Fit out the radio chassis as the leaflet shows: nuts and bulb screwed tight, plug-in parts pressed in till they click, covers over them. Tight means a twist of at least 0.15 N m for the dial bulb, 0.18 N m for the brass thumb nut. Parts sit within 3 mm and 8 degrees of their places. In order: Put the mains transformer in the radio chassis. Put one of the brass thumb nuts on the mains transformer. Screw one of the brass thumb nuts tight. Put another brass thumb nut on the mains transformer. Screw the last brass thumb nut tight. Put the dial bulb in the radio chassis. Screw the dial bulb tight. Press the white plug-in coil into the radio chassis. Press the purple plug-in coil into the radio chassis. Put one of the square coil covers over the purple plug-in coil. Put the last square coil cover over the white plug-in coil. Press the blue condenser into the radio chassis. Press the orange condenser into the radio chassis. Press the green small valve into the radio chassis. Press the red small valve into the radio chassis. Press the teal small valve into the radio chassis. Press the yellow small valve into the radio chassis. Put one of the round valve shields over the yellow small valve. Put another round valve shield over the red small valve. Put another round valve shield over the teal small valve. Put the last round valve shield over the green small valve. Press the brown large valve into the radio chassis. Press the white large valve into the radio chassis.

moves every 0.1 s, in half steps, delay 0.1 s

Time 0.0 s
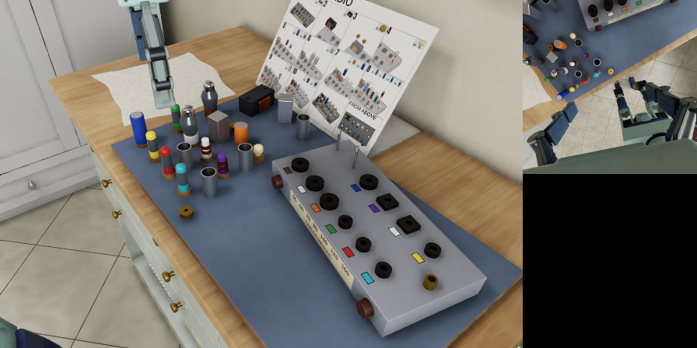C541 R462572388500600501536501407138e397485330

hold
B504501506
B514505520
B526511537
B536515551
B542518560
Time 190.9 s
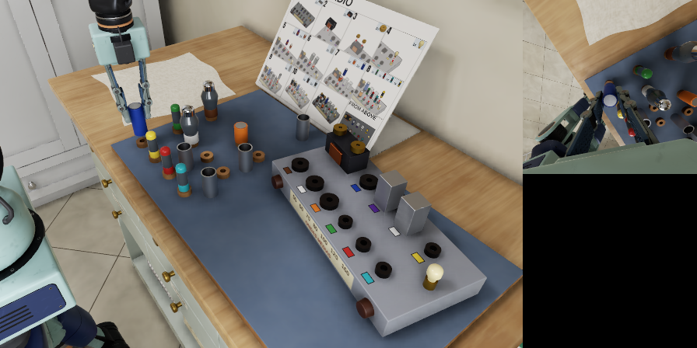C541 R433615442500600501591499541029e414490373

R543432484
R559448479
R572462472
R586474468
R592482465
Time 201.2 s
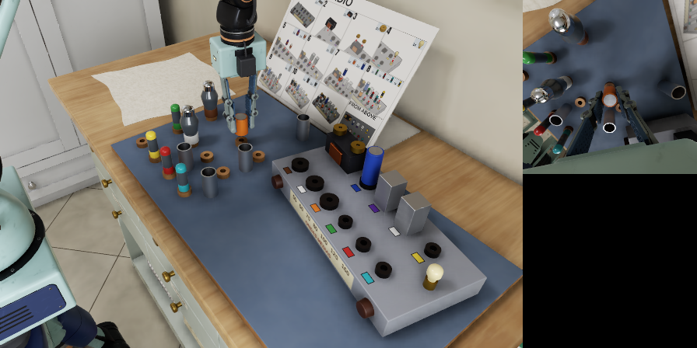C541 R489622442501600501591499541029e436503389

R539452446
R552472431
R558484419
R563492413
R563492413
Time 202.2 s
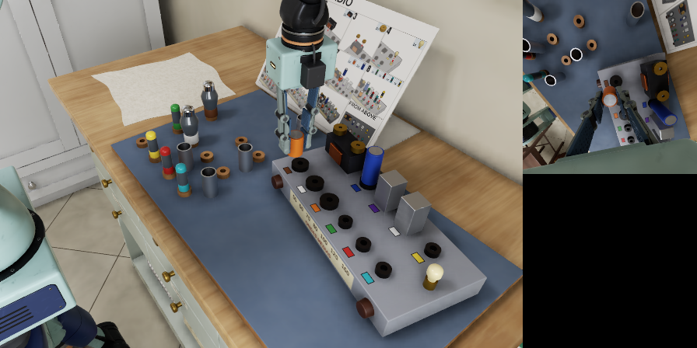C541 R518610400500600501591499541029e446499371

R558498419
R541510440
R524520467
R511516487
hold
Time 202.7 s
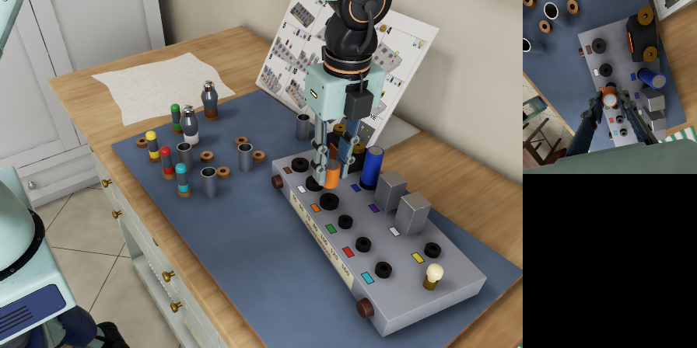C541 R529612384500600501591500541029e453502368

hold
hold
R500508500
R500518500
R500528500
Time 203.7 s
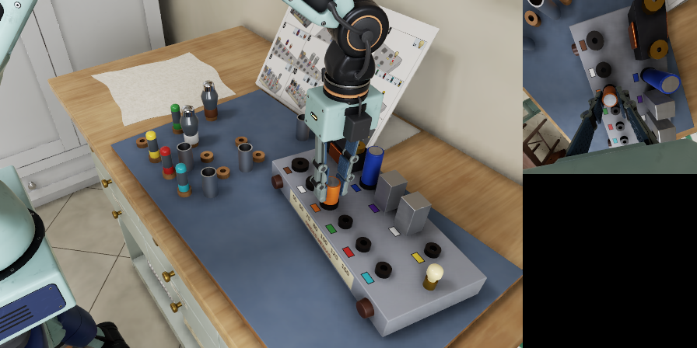C541 R530620384501600501591499541029e456504369

R500528500
R500532500
hold
R500530500
R500516500
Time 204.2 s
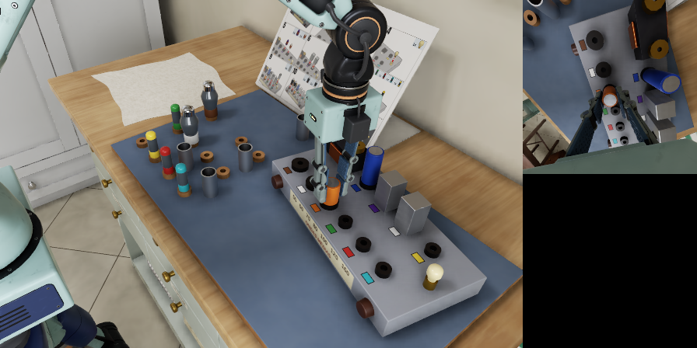C541 R530620384501600501591498541029e456504369

R500502500
R500496500
R500494500
R500492500
hold
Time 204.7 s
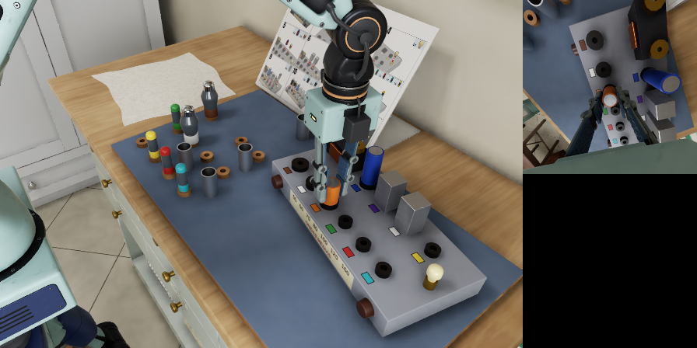C541 R530620384501600501591499541029e456504368

hold
R500496500500500500517
R500498500
hold
R498504500
hold
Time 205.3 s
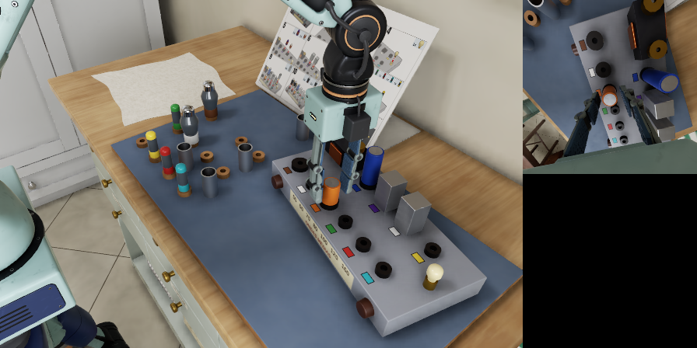C541 R530620384501600501591498541046e456503368

hold
hold
hold
R500482500
R498460502500500500495
R491440510
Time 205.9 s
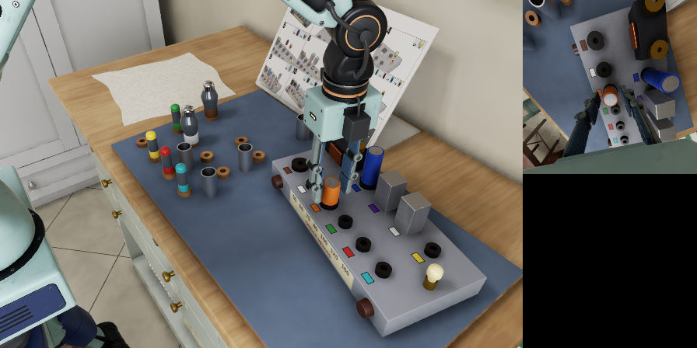C541 R529616384501600501591499541045e454502368

R479434519e462478500
R456454540
R435482559
R422496570
R418502572500500502500
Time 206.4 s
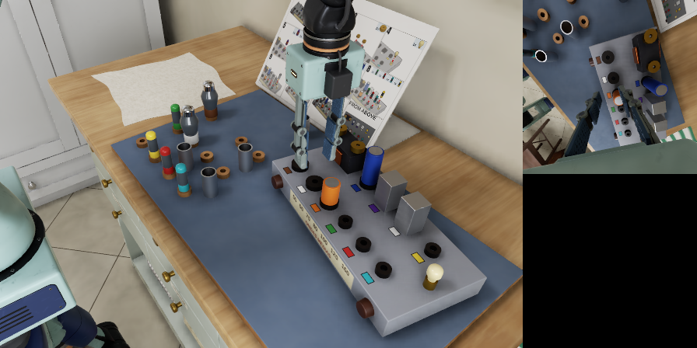C541 R516606396502600501591498541041e442496369

R418502572
R418502574
R420504572
R418504574
R420502572
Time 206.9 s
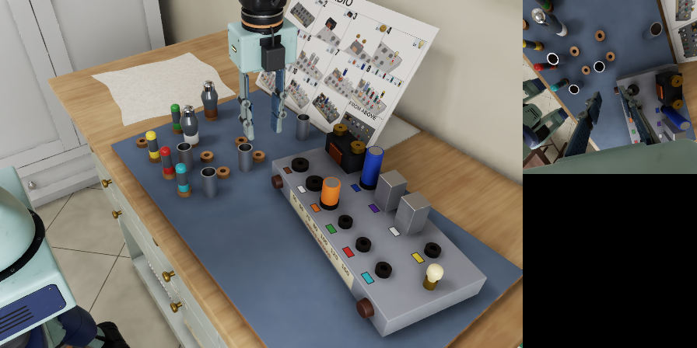C541 R496607414501600501591499541041e432493371

R418502574
R418502574
R418504574
R420504572e475504527
R420502572e474506531
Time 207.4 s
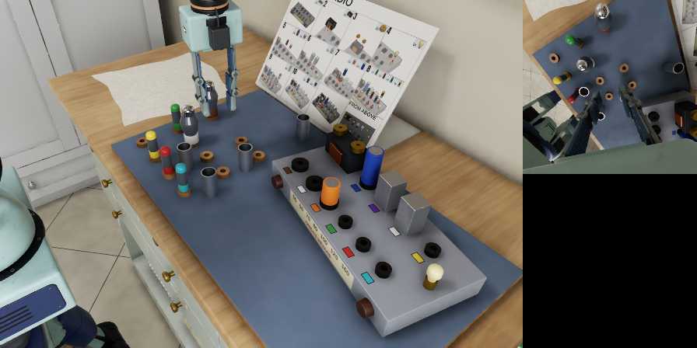C541 R473607435501600501591499541041e424493376

R420502572
R422506570
R433514561
R447524547
R466532530
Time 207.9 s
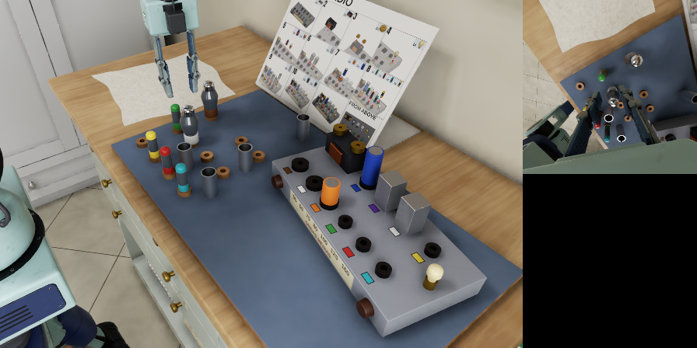C541 R453609453501600501591499541041e420496385

R485530513
R496518504
hold
hold
hold
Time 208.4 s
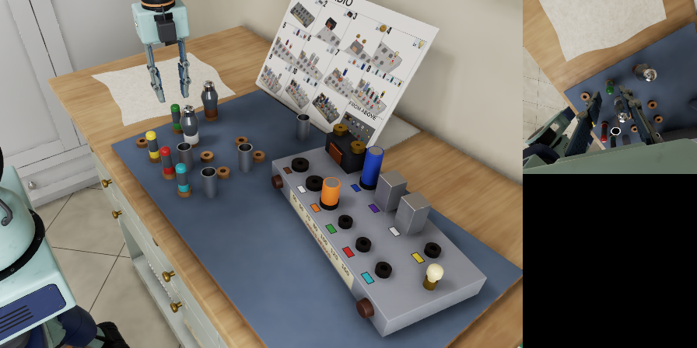C541 R450615456500600501591499541041e420497388

R502506500
R500516500
R500530500
R500540500
R500546500
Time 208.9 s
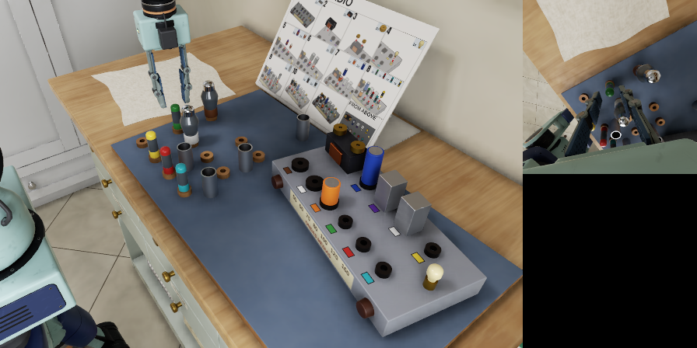C541 R450621456500600501591499541041e421499390

R500542500
R500530500
R500518498
hold
hold
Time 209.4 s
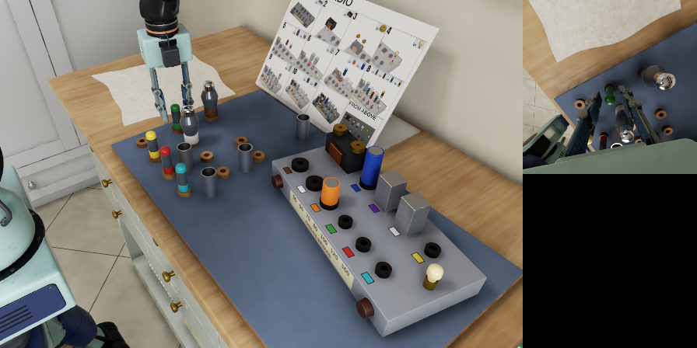C541 R450628456500600501591499541041e422502394

R500500500500500500460
hold
hold
hold
hold
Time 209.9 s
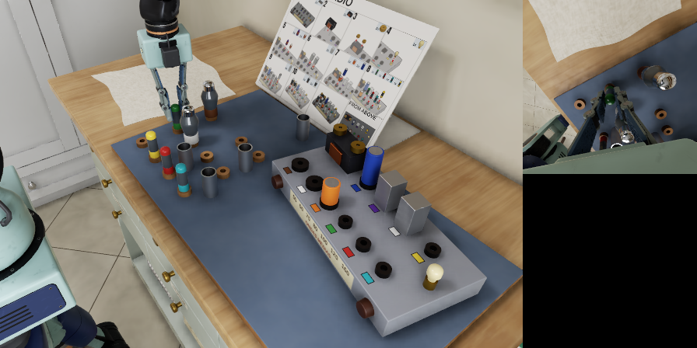C541 R450628456500600501591499541020e422502394

hold
hold
hold
R500480500
R502458500
R504432496
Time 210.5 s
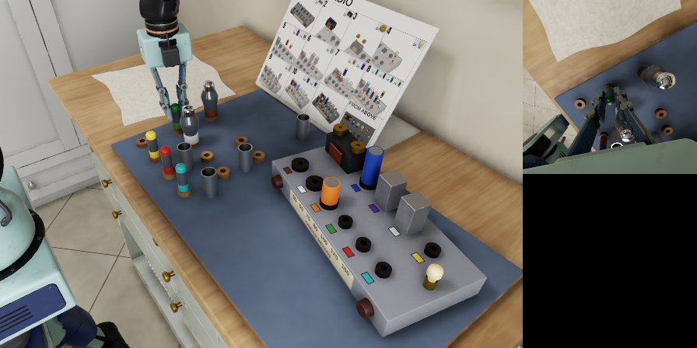C541 R450625456500600501591499541019e421500391

R508414492
R515410487
R521422479
R530434472
R536444464
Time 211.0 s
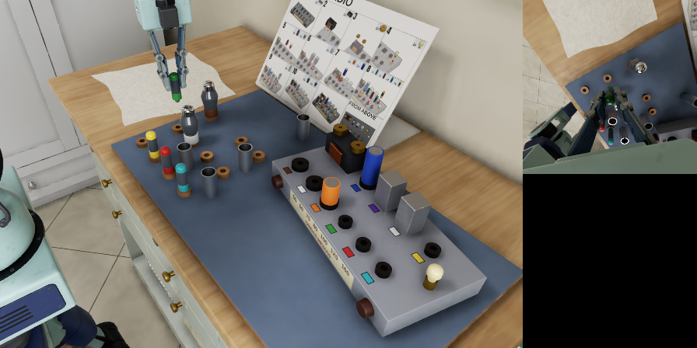C541 R455601451500600502591499541019e420493379

R544454456
R551464449
R561474441
R567484435
R572492432
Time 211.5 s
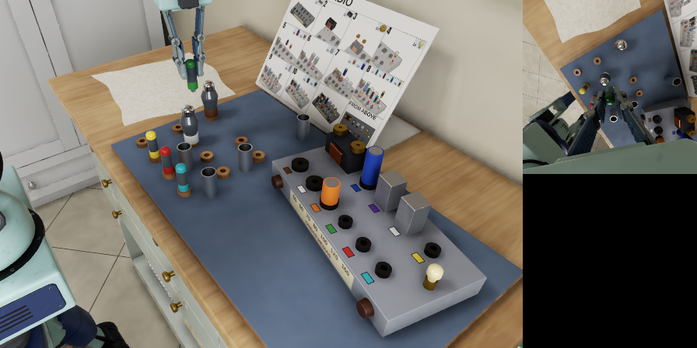C541 R468592438500600502591499541019e421490370

R576498426e509498484
R578500422
R578502422
R580502422
R580500422
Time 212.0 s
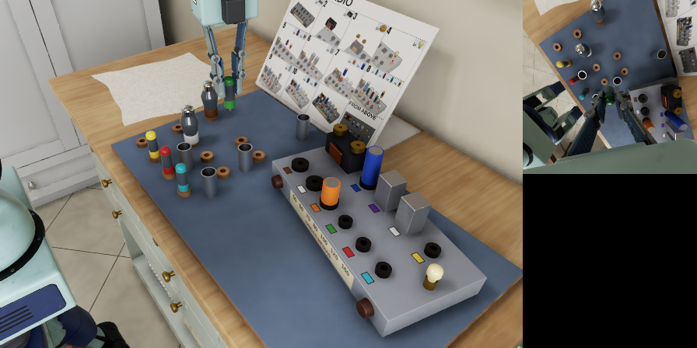C541 R489592417500600501591499541019e426490366

R578500424
R578502424
R578502424
R580500422
R576502426
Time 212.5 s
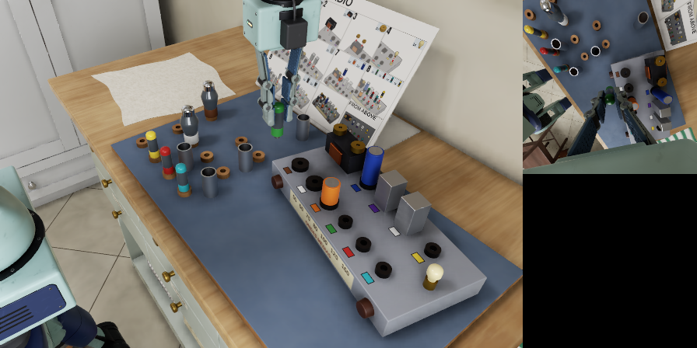C541 R513592394500600501591500541019e436492364

R574506428
R567512435
R559518443
R549528452e538520506
R538536462
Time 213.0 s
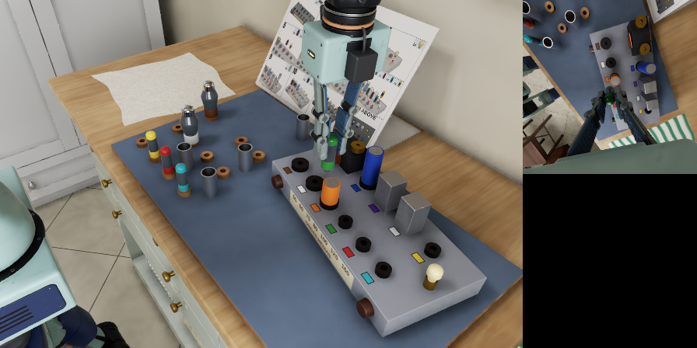C541 R529596378500600501591500541019e448498364

R527544475
R519550481
R511542491
R504530496
R500516498
